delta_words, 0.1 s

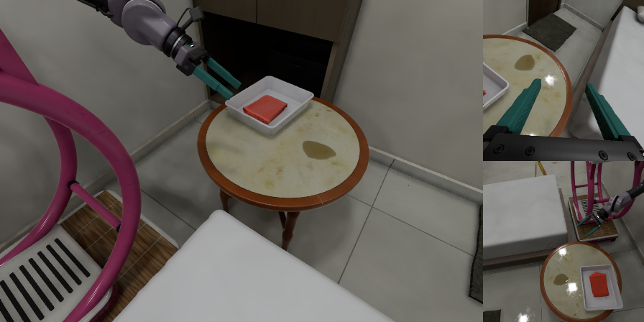R -30 323 537, 78 55 -31, -21 -24 -95, 73. Camera 1065, -1 73 68, 100 2 0

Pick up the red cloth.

R right 16 down 27 away 47 tipaway 2 ccw 9 tipleft 4
